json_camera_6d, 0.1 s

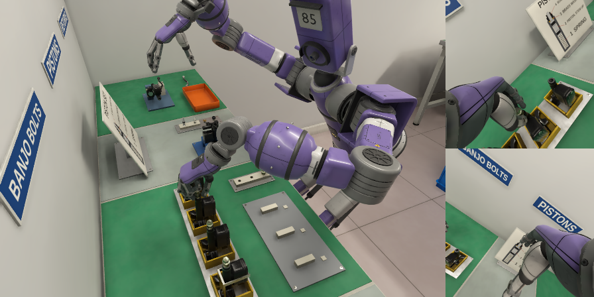R -146 -249 866, 4 80 59, -94 24 -26, 96, tips 15 -12 123, 21 106 124, 4 106 125, -13 107 122. L -67 120 781, 5 80 59, 100 -8 2, 14, tips 15 -32 124, 24 -61 126, 6 -61 125, -10 -43 56. Base. Camera 1491, -4 -80 -59
{"right": {"position": [-0.146, -0.249, 0.866], "rotation": [0.350, 0.545, -0.762, -0.936, 0.240, -0.259], "gripper": 0.096, "thumb": [0.015, -0.012, 0.123], "index": [0.021, 0.106, 0.124], "middle": [0.004, 0.106, 0.125], "ring": [-0.013, 0.107, 0.122]}, "left": {"position": [-0.067, 0.120, 0.781], "rotation": [-0.069, -0.590, 0.804, 0.996, -0.083, 0.024], "gripper": 0.014, "thumb": [0.015, -0.032, 0.124], "index": [0.024, -0.061, 0.126], "middle": [0.006, -0.061, 0.125], "ring": [-0.010, -0.043, 0.056]}, "base": [0.000, 0.000, 0.000]}

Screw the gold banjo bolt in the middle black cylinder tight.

{"right": {"position": [-0.146, -0.249, 0.866], "rotation": [0.350, 0.545, -0.762, -0.936, 0.239, -0.259], "gripper": 0.096, "thumb": [0.015, -0.012, 0.123], "index": [0.021, 0.106, 0.124], "middle": [0.004, 0.106, 0.125], "ring": [-0.013, 0.107, 0.122]}, "left": {"position": [-0.068, 0.120, 0.782], "rotation": [-0.536, -0.486, 0.691, 0.843, -0.350, 0.408], "gripper": 0.013, "thumb": [0.015, -0.033, 0.124], "index": [0.024, -0.061, 0.126], "middle": [0.006, -0.060, 0.125], "ring": [-0.010, -0.043, 0.056]}, "base": [0.000, 0.000, 0.000]}
